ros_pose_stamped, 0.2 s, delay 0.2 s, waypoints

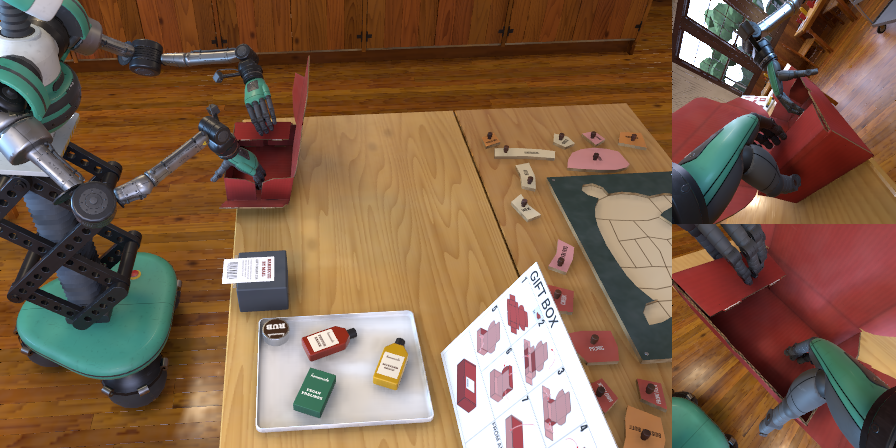R 520 -81 837, -33 16 -93, 92 28 -28, 96, tips 15 -15 122, 21 104 125, 5 103 126, -12 104 122, -28 105 102. L 591 103 881, 31 -33 -89, 5 94 -33, 58, tips 15 -11 125, 20 -85 125, 4 -83 125, -12 -83 122, -27 -83 109. Base. Camera 716 -1465 1892, 4 75 -66, 100 -6 -1
right_pose: {position: {x: 0.5201, y: -0.0809, z: 0.8367}, orientation: {x: -0.601, y: -0.777, z: 0.041, w: 0.183}}
right_gripper: {position: 0.0960}
right_thumb: {thumb_x: 0.0153, thumb_y: -0.0151, thumb_z: 0.1220}
right_index: {index_x: 0.0206, index_y: 0.1044, index_z: 0.1246}
right_middle: {middle_x: 0.0048, middle_y: 0.1033, middle_z: 0.1260}
right_ring: {ring_x: -0.0117, ring_y: 0.1038, ring_z: 0.1223}
right_little: {little_x: -0.0278, little_y: 0.1048, little_z: 0.1019}
left_pose: {position: {x: 0.5910, y: 0.1034, z: 0.8809}, orientation: {x: 0.000, y: 0.972, z: -0.171, w: 0.161}}
left_gripper: {position: 0.0575}
left_thumb: {thumb_x: 0.0147, thumb_y: -0.0112, thumb_z: 0.1245}
left_index: {index_x: 0.0200, index_y: -0.0846, index_z: 0.1252}
left_middle: {middle_x: 0.0039, middle_y: -0.0828, middle_z: 0.1248}
left_ring: {ring_x: -0.0125, ring_y: -0.0831, ring_z: 0.1218}
left_little: {little_x: -0.0272, little_y: -0.0832, little_z: 0.1095}
base: {forward: 0.0000, left: 0.0000, turn_left: 0.000}

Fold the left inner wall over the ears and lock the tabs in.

right_pose: {position: {x: 0.5210, y: -0.0822, z: 0.8253}, orientation: {x: -0.600, y: -0.775, z: 0.052, w: 0.192}}
right_gripper: {position: 0.0959}
right_thumb: {thumb_x: 0.0145, thumb_y: -0.0101, thumb_z: 0.1230}
right_index: {index_x: 0.0206, index_y: 0.1063, index_z: 0.1245}
right_middle: {middle_x: 0.0036, middle_y: 0.1110, middle_z: 0.1250}
right_ring: {ring_x: -0.0128, ring_y: 0.1092, ring_z: 0.1213}
right_little: {little_x: -0.0277, little_y: 0.1049, little_z: 0.1022}
left_pose: {position: {x: 0.5947, y: 0.1036, z: 0.8806}, orientation: {x: -0.019, y: 0.948, z: -0.287, w: 0.135}}
left_gripper: {position: 0.0594}
left_thumb: {thumb_x: 0.0151, thumb_y: -0.0085, thumb_z: 0.1245}
left_index: {index_x: 0.0206, index_y: -0.0827, index_z: 0.1253}
left_middle: {middle_x: 0.0039, middle_y: -0.0837, middle_z: 0.1248}
left_ring: {ring_x: -0.0125, ring_y: -0.0841, ring_z: 0.1218}
left_little: {little_x: -0.0274, little_y: -0.0856, little_z: 0.1095}
base: {forward: 0.0005, left: -0.0001, turn_left: 0.000}
